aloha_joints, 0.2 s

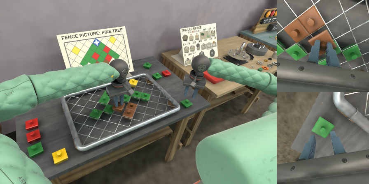R joints 93 96 -78 137 100 -100 96, 445 -493 87, 0 0 -100, 82 57 0, 36. L joints 112 17 -102 108 -71 79 -106, 631 -126 101, 0 0 -100, 22 97 0, 16. Torso joints 471. Base. Camera 143 245 710, 53 -55 -65, -67 -73 7
[1.963, 0.302, -1.776, 1.886, -1.243, 1.379, -1.852, 0.15, 1.618, 1.684, -1.366, 2.388, 1.744, -1.747, 1.680, 0.33, 0.471, 0.000, 0.000, 0.000]

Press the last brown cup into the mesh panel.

[1.949, 0.301, -1.784, 1.894, -1.261, 1.367, -1.843, 0.00, 1.607, 1.688, -1.374, 2.391, 1.731, -1.732, 1.677, 0.33, 0.471, 0.000, 0.000, 0.000]
